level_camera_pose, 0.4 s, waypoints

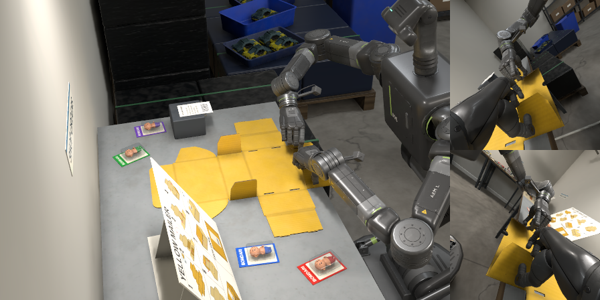R 187 1064 1492, 3 94 -33, 9 -33 -94, 22, tips 16 20 106, 17 71 108, 6 44 74, -10 40 66, -21 39 60. L 208 1063 1372, -8 94 32, 25 33 -91, 23, tips 16 -19 106, 17 -71 108, 6 -44 74, -10 -40 66, -21 -39 60. Base. Camera 1085, -3 58 82, 100 5 0
R547766623503594467509467406022t500500500i500500500m500500500r500500500l500500500 L552766593492594532525533409023t500500500i500500500m500500500r500500500l500500500 B500500500

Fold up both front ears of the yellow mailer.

R544762624502597474509474404026t499497500i499506500 L550762591494596526525526407027t501503501i499493500l501500500
